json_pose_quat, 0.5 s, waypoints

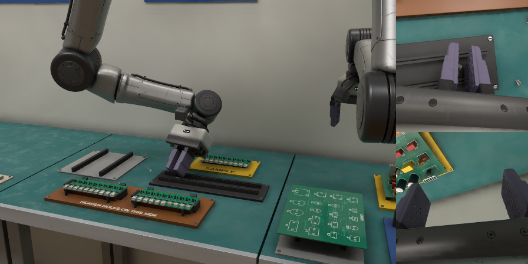R 215 -239 953, 13 -4 -99, 26 97 0, 94. L 91 157 837, -68 19 -71, 27 96 0, 13. Base. Camera -724 -172 1186, 91 31 -28, 32 -95 0
{"right": {"position": [0.215, -0.239, 0.953], "rotation": [0.065, 0.131, 0.989, -0.010], "gripper": 0.094}, "left": {"position": [0.091, 0.157, 0.837], "rotation": [0.379, -0.127, -0.915, -0.052], "gripper": 0.013}, "base": [0.000, 0.000, 0.000]}

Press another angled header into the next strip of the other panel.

{"right": {"rotation": [0.065, 0.130, 0.989, -0.009]}, "left": {"position": [0.091, 0.157, 0.830], "rotation": [0.378, -0.127, -0.915, -0.052]}}
